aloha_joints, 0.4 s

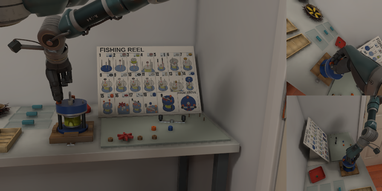R joints 108 58 -127 125 -132 54 -110, 487 -173 136, -3 -9 -100, 98 20 -5, 7, tips 14 36 124, 21 60 126, 4 56 125, -10 40 66, -22 39 59. Torso joints 773. Base. Camera -369 -321 361, 96 -14 -26, -14 -99 1
[1.886, 1.017, -2.212, 2.181, -2.297, 0.946, -1.921, 0.07, 0.014, 0.036, 0.124, 0.021, 0.060, 0.126, 0.004, 0.056, 0.125, -0.010, 0.040, 0.066, -0.022, 0.039, 0.059, 0.773, 0.000, 0.000, 0.000]

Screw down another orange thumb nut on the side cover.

[1.725, 0.787, -2.044, 2.139, -2.272, 1.560, -1.133, 0.00, 0.015, 0.038, 0.125, 0.021, 0.060, 0.126, 0.003, 0.054, 0.125, -0.010, 0.040, 0.066, -0.022, 0.039, 0.059, 0.772, 0.000, 0.000, 0.000]
